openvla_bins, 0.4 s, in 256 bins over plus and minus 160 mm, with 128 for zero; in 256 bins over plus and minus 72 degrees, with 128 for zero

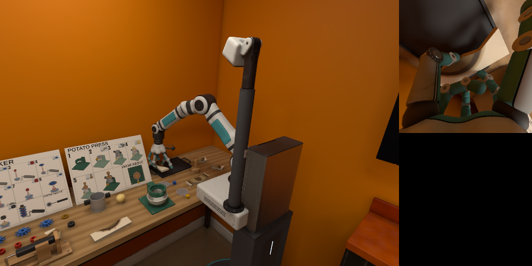R -277 208 1490, -7 95 31, -78 14 -60, 53, tips 0 -32 146, 112 -37 129, 19 28 148, -21 31 148, 20 6 93. Base. Camera 767, 5 -94 -34

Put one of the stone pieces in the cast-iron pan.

127 136 130 128 127 128 61 128 128 128 128 128 128 128 128 128 128 128 128 128 128 128 128 128 128
